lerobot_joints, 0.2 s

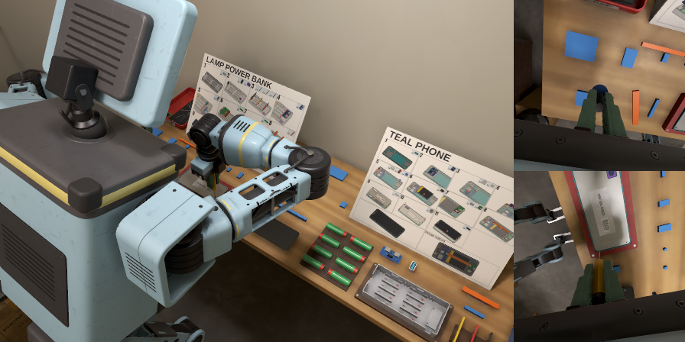R joints 104 21 -97 116 81 -84 7, 365 -35 108, -1 1 -100, 100 -2 -1, 13. L joints 77 61 -65 113 74 -91 48, 434 318 88, 0 0 -100, -1 -100 0, 10. Torso joints 453. Base. Camera -218 -632 1075, 54 40 -75, 59 -81 -1
{"right_j1.pos": 104.3, "right_j2.pos": 21.1, "right_j3.pos": -96.6, "right_j4.pos": 115.9, "right_j5.pos": 80.7, "right_j6.pos": -84.3, "right_j7.pos": 6.9, "right_grip.pos": 12, "left_j1.pos": 77.2, "left_j2.pos": 60.9, "left_j3.pos": -65.1, "left_j4.pos": 113.2, "left_j5.pos": 73.6, "left_j6.pos": -91.4, "left_j7.pos": 48.2, "left_grip.pos": 9, "t1.pos": 452.8, "forward.pos": 0.0, "left.pos": 0.0, "turn_left.pos": 0.0}

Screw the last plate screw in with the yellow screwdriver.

{"right_j1.pos": 105.9, "right_j2.pos": 21.2, "right_j3.pos": -97.7, "right_j4.pos": 114.3, "right_j5.pos": 82.0, "right_j6.pos": -82.6, "right_j7.pos": -21.3, "right_grip.pos": 0, "left_j1.pos": 77.1, "left_j2.pos": 60.8, "left_j3.pos": -65.2, "left_j4.pos": 113.1, "left_j5.pos": 73.6, "left_j6.pos": -91.3, "left_j7.pos": 48.2, "left_grip.pos": 1, "t1.pos": 453.4, "forward.pos": 0.1, "left.pos": 0.1, "turn_left.pos": 0.0}
